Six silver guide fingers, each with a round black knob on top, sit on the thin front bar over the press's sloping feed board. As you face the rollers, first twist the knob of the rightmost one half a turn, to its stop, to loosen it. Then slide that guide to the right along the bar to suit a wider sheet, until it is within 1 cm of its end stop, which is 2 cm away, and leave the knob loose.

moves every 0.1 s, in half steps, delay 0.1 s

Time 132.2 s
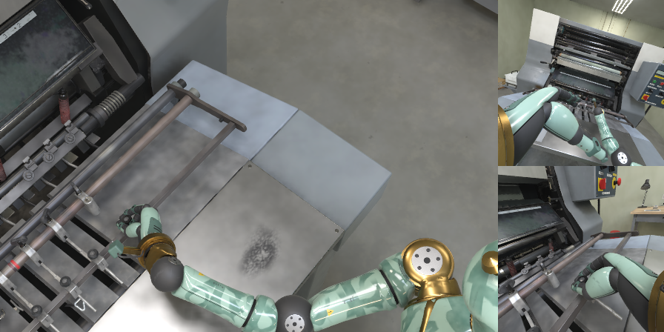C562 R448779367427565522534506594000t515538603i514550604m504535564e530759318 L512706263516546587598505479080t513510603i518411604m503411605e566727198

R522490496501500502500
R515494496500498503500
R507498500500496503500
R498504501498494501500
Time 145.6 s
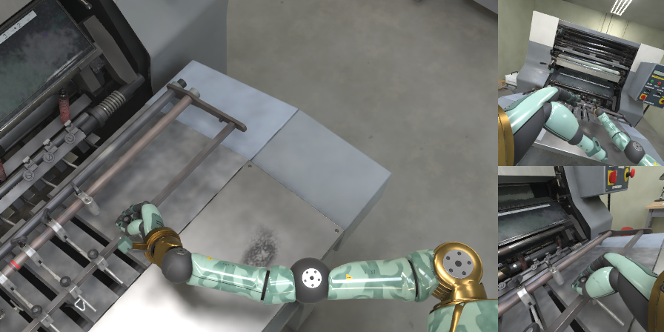C562 R448779367423562512523510597000t515539603i514547603m504539558e526754331 L515705263516546588598506479080t513510603i518411604m503411605e562727202

R465514494497484502500e505498466
R465514494497482502500e504494469
R467514492497482502500e504490472
R468514494497482502500e504486475
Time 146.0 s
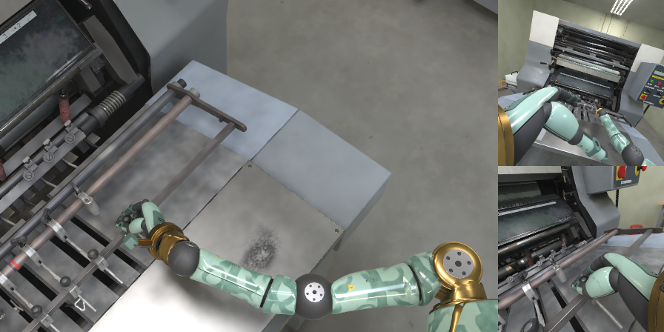C562 R448779367421561503514513598000t515539603i514547603m504539558e527754325 L515705263516546588598506479080t513510603i518411604m503411605e561727202

R468514494497480502500e503484480
R468514494497482502500e500484487
Re501488492
hold
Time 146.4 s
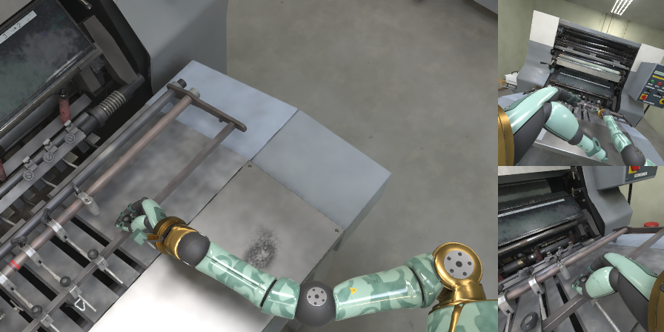C562 R448779367420560494504515599000t515539603i514547603m504539557e528752322 L515705263516546588598506479080t513510603i518411604m503411605e561727202

R468514494499494498500
hold
hold
Rt499509496i503487495m501502509
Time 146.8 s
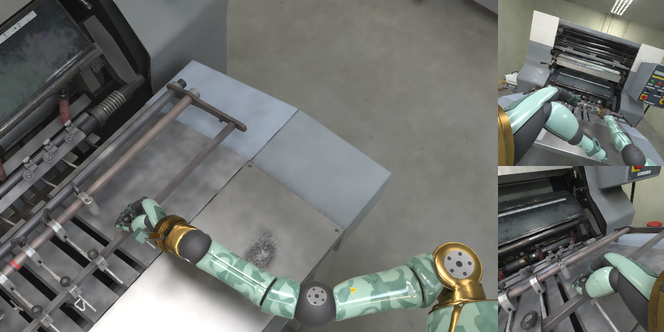C562 R448779367420559492501515599000t515539603i514547603m504538557e528751322 L515705263516546588598506480080t513510603i518411604m503411605e561727202

Rt501518489i502487494m501503509
Rm501503509
Rt501518490i500487494m501503509
Rt501517490i503487494
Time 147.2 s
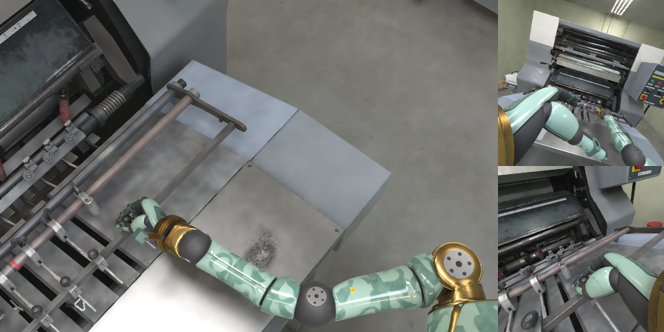C562 R448779367420559492501515599000t515539602i514547603m505540556e528751322 L515705263516546588598506480080t513510603i518411604m503411605e562727202

Rm500502509
R470514497m498502509
hold
hold
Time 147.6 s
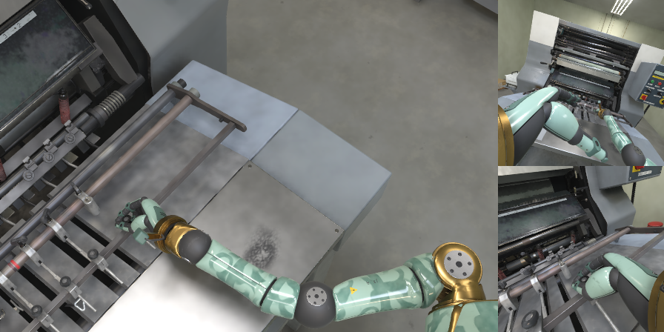C562 R448779366420559492501515599000t515539602i517547603m507541556e528751322 L515705263516546588598506480080t513510603i518411604m503411605e562727202

R469514496
hold
hold
R476508495t499503499i498499500m500496506
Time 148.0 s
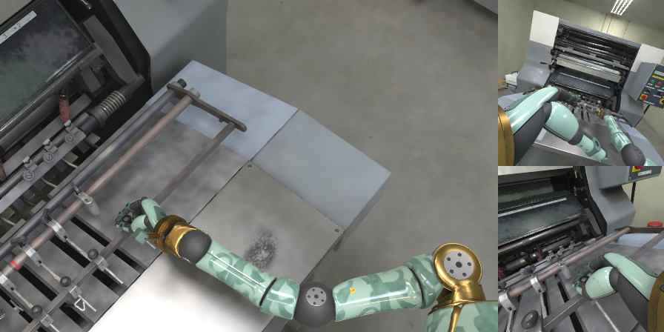C562 R448779367420559492501515599000t515539602i517547603m505541556e528751322 L515705263516546588598506479080t513510603i518411604m503411605e562727202

R485504494t499507497i498494498m500496504
R496500491t500517491i500483492m500497503
R505496486t502523487i503479489m500498500
R515490484m500499500
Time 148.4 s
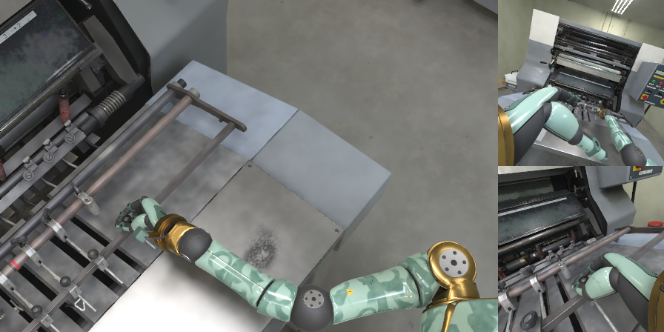C562 R448779367420560491500516599000t515538602i515546603m505539556e529748319 L513706264516546587598505479080t513510603i518411604m503411605e562727202

R522486483m500499499
R530484483501500502500
R535482484t501522488m500499499e508472491
R535482484
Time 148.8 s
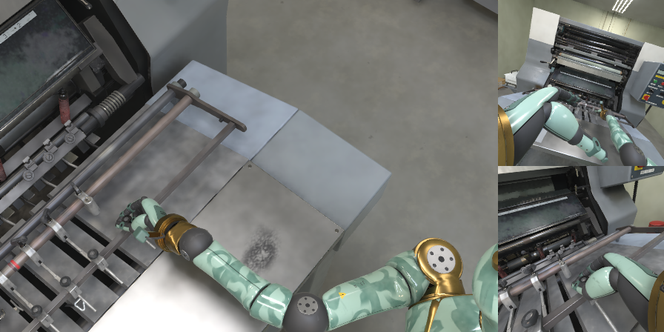C562 R448779366421560490500516599000t516540602i514547603m505539555e531744313 L510706264516546587598504480080t513510603i518411604m503411605e564727200

Rm500499499
hold
R536484488
hold
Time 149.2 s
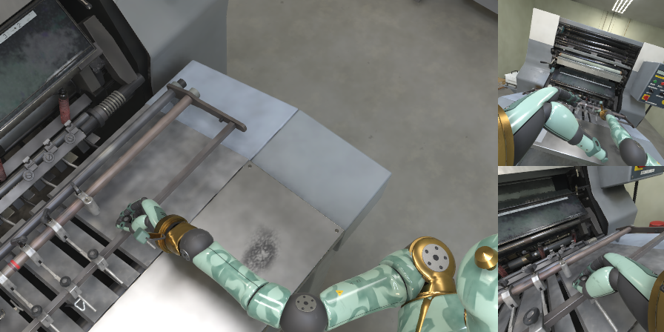C562 R448779366421560490499516599000t515541602i514550603m505539554e533739312 L511706264516546587598504480080t513510603i518411604m503411605e566728199

Rm500499498
Rm500498505
Rm500501508
Rm500501508
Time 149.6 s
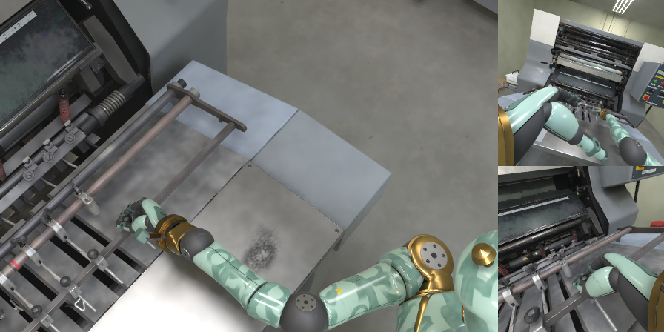C562 R448779366421560489498516599000t515542601i514551604m506538554e533738312 L512706264515546587598505480080t513510603i518411604m503411605e568728199

R533486490m500502508
Rm500502508
Rm499502508
R531488492m499503509
